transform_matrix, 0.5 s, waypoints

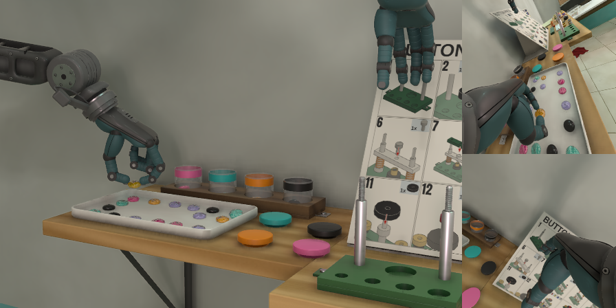R 330 -415 250, 0 0 -100, 100 0 0, 96, tips 15 -12 123, 21 106 124, 4 106 125, -13 107 122. L 319 30 51, 0 0 -100, -42 91 0, 7, tips 18 -31 107, 18 -62 108, 7 -43 65, -10 -42 58. Camera -616 -686 312, 86 48 -17, 49 -87 0
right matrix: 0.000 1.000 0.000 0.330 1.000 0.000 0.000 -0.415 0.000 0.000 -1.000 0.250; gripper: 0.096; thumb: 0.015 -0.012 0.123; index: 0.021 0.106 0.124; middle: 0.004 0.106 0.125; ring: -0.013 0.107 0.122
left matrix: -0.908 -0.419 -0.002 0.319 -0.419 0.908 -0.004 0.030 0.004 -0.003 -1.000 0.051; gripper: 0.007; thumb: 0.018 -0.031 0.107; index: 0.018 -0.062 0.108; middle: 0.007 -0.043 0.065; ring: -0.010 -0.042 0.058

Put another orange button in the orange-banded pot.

left matrix: -0.905 -0.421 0.052 0.431 -0.422 0.907 -0.005 -0.096 -0.045 -0.027 -0.999 0.067; gripper: 0.000; thumb: 0.018 -0.033 0.104; index: 0.018 -0.057 0.106
